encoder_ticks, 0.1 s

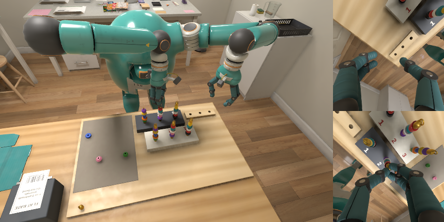R joints 140 43 -85 119 106 -81 142, 368 18 148, 14 -2 -99, 78 -61 12, 0, tips 0 -5 145, 12 9 147, -12 4 146. L joints 109 88 -59 121 -71 99 -83, 419 260 172, 0 1 -100, -82 -58 -1, 50, tips 0 34 145, 12 -33 147, -12 -33 147. Torso joints 378. Base. Camera 840 -95 622, -65 20 -74, 24 97 5
3645,2532,1083,3399,3250,1130,3665,0,0,-5,145,12,9,147,-12,4,146,3286,3052,1382,3430,1239,3178,1103,50,0,34,145,12,-33,147,-12,-33,147,378,0,0,2048

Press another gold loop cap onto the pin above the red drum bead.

3655,2539,1090,3394,3265,1122,3655,0,0,-9,145,12,13,147,-12,8,146,3286,3052,1382,3430,1239,3178,1103,49,0,33,145,12,-33,146,-12,-32,147,379,0,0,2048
